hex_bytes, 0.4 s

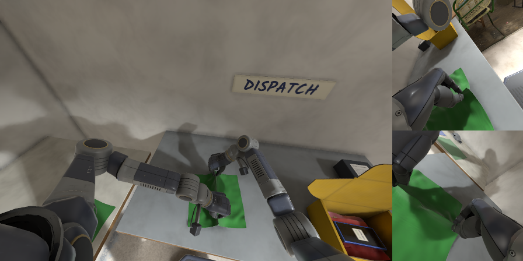R 95 634 375, 0 100 0, -100 0 4, 0, tips 15 38 125, 16 52 126, 6 45 63, -10 43 56, -22 42 51. L 87 633 188, 0 100 0, -100 0 4, 0, tips 15 -39 125, 16 -53 126, 6 -45 63, -10 -42 56, -22 -41 51. Base. Head 10 42. Camera 687, 0 67 74, 100 0 0

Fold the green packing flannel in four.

7A18465DF8087FE858FFF8008008008008008008008008008008008008008008007A38705DD7EA803867FE8800800800800800800800800800800800800800800800800800800800800
